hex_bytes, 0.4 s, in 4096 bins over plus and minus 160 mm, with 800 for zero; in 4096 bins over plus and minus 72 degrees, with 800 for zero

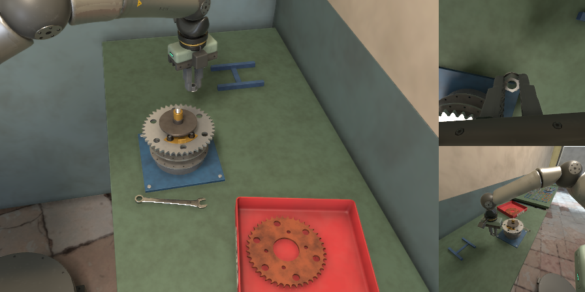R -37 667 846, 0 100 0, 85 0 52, 17. Camera 777, 3 73 69, 100 -4 0

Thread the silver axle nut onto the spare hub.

4EA53F4B87FE80359CFFF
